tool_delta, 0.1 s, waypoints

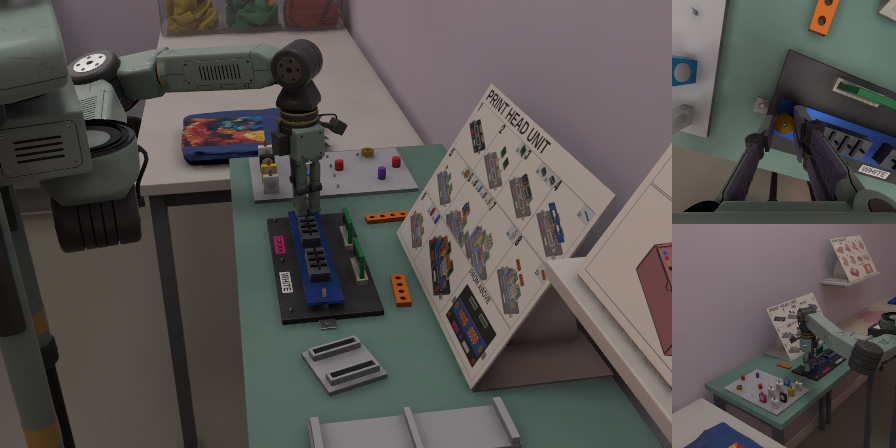R -65 593 1202, 1 100 0, 47 0 -88, 24. Base. Camera 644, -1 47 88, 100 1 0

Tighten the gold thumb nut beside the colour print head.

R499500499500500531490 B499500500
